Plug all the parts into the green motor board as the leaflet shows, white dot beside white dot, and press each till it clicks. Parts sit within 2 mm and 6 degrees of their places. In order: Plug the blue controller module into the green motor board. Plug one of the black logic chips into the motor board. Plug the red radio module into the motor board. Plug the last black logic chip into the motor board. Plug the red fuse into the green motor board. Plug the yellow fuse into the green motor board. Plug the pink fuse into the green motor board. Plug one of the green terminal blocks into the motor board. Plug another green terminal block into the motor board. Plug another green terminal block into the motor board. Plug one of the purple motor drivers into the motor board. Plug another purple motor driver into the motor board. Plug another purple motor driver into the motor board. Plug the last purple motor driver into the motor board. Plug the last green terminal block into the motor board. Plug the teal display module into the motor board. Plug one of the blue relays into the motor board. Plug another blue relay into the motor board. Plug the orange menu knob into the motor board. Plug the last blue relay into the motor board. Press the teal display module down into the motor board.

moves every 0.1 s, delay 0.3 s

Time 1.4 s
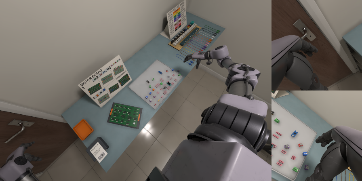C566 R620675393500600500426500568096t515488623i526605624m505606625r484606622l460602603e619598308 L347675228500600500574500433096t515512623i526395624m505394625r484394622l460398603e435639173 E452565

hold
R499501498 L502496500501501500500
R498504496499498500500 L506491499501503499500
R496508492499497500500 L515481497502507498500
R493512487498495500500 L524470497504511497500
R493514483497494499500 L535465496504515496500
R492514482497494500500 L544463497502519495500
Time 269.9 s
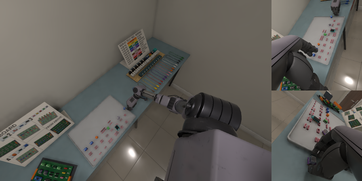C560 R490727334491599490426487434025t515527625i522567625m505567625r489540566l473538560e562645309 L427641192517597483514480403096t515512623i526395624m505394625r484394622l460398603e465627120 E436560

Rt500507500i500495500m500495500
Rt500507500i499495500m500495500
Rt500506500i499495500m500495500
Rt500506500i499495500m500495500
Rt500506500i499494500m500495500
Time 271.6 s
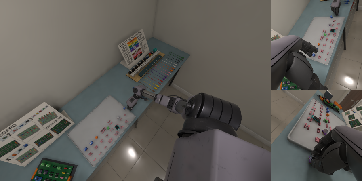C560 R490727334491599490426487434000t514541623i522561626m505550622r489540564l473538557e562645309 L427641192517597483514480403096t515512623i526395624m505394625r484394622l460398603e465627120 E436560

R500474500m500496497r500501497l500501498
R501472500
R500479500t504523489i498481492m500495496r500501498l500501498
R500490500t504522491i498482493m500496498r500501498l500501498
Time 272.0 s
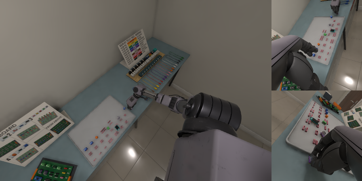C560 R490724334491599490426487434000t514540624i522561626m505549623r489540560l473538555e566644309 L427641192518597483514480403096t515512623i526395624m505394625r484394622l460398603e465627120 E436560

Rt505523489i498481492m500495497
Rt505520491i499483493m500497498r500501499l500501499
Rr500502499
B501501503
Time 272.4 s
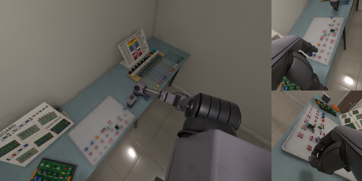C560 R490714334491599490426487434000t514540624i522561626m505549622r488541557l473539552e571642312 L427641192518597483514480403096t515512623i526395624m505394625r484394622l460398603e465626120 E436560

B504504511
B507509523
B511514535
B514518546
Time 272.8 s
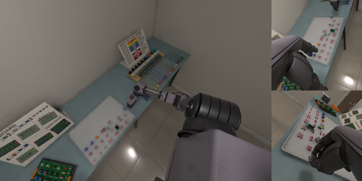C560 R490714334491599490426487434000t515540623i522561626m505550622r488543555l472540551e571642312 L427641192518597483514480403096t515512623i526395624m505394625r484394622l460398603e465627120 E436560

B517522557
B519525565
B521527571
B522529575
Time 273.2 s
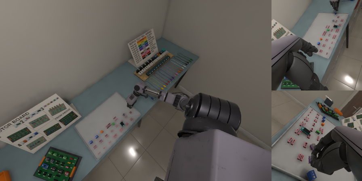C559 R487714333491599490426487434000t515540623i522561626m505550622r488543555l472540551e567642312 L425641192518597483515480403096t515512623i526395624m505394625r484394622l460398603e463627119 E436560

Rt504519492i498481493m500497499 B523531577
B523532579
B523531579
B521529575
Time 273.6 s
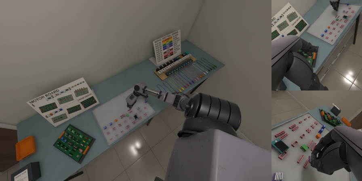C560 R486710328492599490428487432000t515540623i522561626m505550622r488543555l472540551e567638309 L427637185518597484517480403096t515512623i526395624m505394625r484394622l460398603e467623113 E436560

B520527570
B518523561
B516520553
B513516542
